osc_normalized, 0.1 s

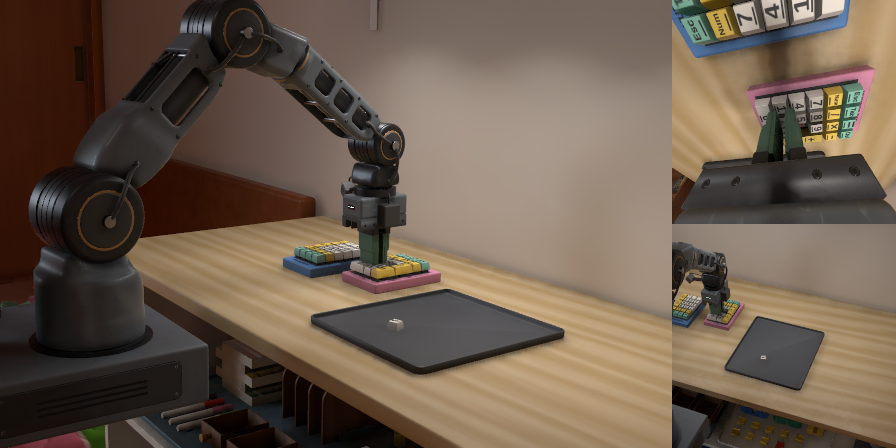R 563 57 49, 0 0 -100, 100 2 0, 7. Base. Camera -307 -1103 407, 55 81 -21, 83 -56 2

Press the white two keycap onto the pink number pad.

[-0.001, 0.004, -0.024, 0.000, -0.002, -0.013, 1.00, 0.000, 0.000, 0.000]
